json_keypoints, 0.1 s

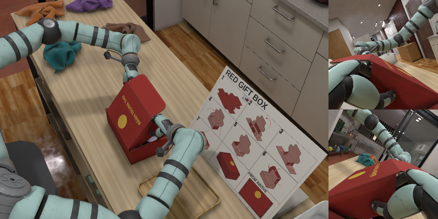R 525 -94 970, -24 47 -85, 17 88 44, 0, tips 17 34 103, 17 47 103, 3 48 103. L 528 93 970, -45 -43 -78, -4 88 -46, 1, tips 19 -34 102, 17 -47 104, 3 -48 102. Base. Camera 180 -770 1897, 34 59 -74, 87 -50 0
{"right": {"points": [552.9, -149.8, 1072.5, 522.8, -102.8, 965.8, 526.3, -84.7, 974.7], "thumb": [17.0, 34.3, 102.8], "index": [17.2, 46.7, 103.4], "middle": [3.1, 47.9, 103.1]}, "left": {"points": [582.1, 144.6, 1063.6, 528.0, 102.1, 964.7, 528.8, 83.8, 974.3], "thumb": [19.2, -34.2, 101.7], "index": [16.9, -47.2, 103.5], "middle": [3.4, -47.7, 102.2]}, "base": [0.0, 0.0, 0.000]}

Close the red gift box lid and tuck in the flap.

{"right": {"points": [551.7, -149.2, 1070.6, 523.3, -103.6, 962.7, 527.2, -83.9, 972.3], "thumb": [16.9, 33.4, 102.6], "index": [17.2, 48.7, 104.4], "middle": [3.2, 48.8, 103.0]}, "left": {"points": [581.6, 145.0, 1060.1, 527.7, 101.7, 961.5, 528.5, 84.0, 970.9], "thumb": [16.7, -37.4, 101.6], "index": [16.9, -45.4, 102.9], "middle": [3.4, -44.7, 101.2]}, "base": [0.1, 0.0, 0.000]}
